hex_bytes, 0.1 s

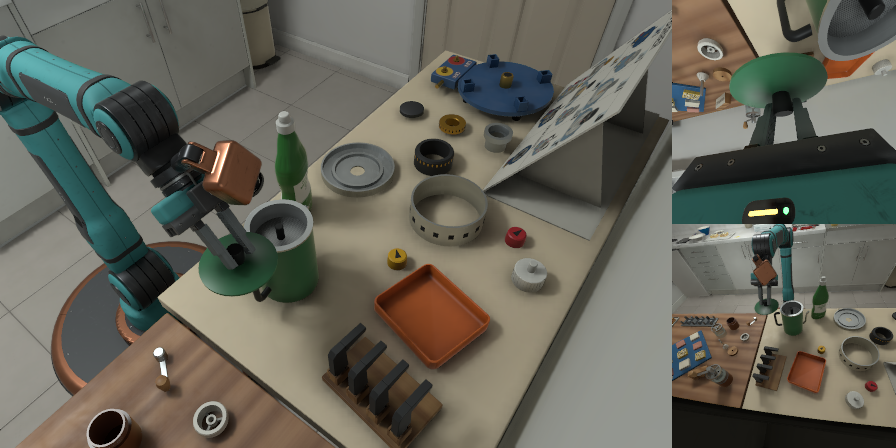R -167 542 435, 51 75 -42, 64 0 77, 25. Base. Camera 765, -3 74 67, 100 5 0

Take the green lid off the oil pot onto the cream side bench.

7FC7F4809800800800CE67EC711804
